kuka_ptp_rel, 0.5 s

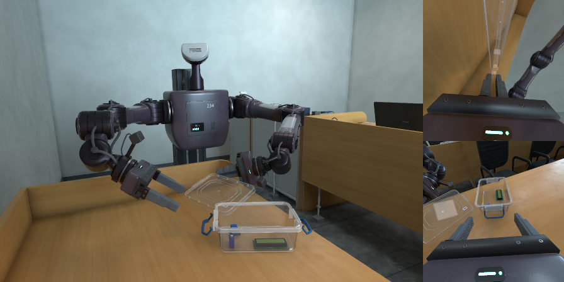R joints 94 40 -93 34 -63 57 -146, 708 -290 864, 34 79 -50, 92 -40 0, 94. L joints 84 24 -97 72 -41 70 144, 470 -70 816, -56 -79 -23, 8 -33 94, 9. Torso joints 507. Camera 1306 -439 1123, -91 37 -20, 38 92 -3

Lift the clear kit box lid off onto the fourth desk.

L: PTP_REL {A1 -0.41, A2 -0.36, A3 -0.58, A4 -0.58, A5 0.04, A6 -0.13, A7 -0.47}
L: GRIP(0.4)
